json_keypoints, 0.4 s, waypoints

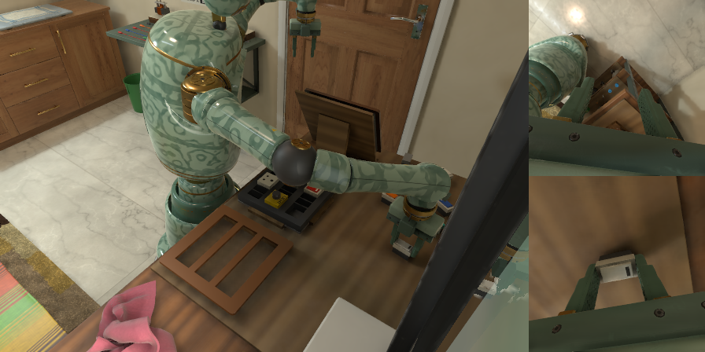R 609 -444 46, 1 0 -100, 73 -68 1, 45. L 381 319 241, 0 0 -100, 100 0 0, 57. Base. Camera 290 -1022 740, -4 77 -64, 100 4 -1
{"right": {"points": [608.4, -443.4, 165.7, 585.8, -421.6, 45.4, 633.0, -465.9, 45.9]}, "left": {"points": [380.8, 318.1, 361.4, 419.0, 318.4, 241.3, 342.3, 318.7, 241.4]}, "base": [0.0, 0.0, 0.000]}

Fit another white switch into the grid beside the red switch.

{"right": {"points": [596.8, -434.8, 213.3, 576.8, -415.9, 93.3, 617.4, -452.7, 93.3]}, "left": {"points": [380.7, 318.1, 361.4, 418.9, 318.4, 241.4, 342.2, 318.6, 241.5]}}
